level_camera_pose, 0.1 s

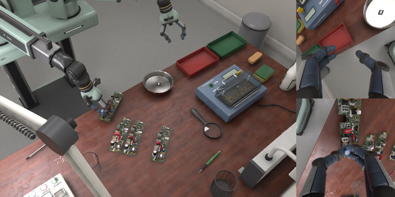R -200 1018 733, 30 95 -9, 91 -31 -28, 4, tips 0 -11 144, 12 9 146, -12 12 146. L 145 891 1087, 35 91 -21, -94 34 -7, 50, tips 0 34 146, 12 -33 147, -12 -33 147. Camera 1071, 1 79 62, 100 -1 0
R450755433530595491591469472004t500500500i500500500m500500500 L536723522535591479406534493050t500500500i500500500m500500500

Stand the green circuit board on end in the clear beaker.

R450746430529594483592468476000t500521489i500485492m500481491
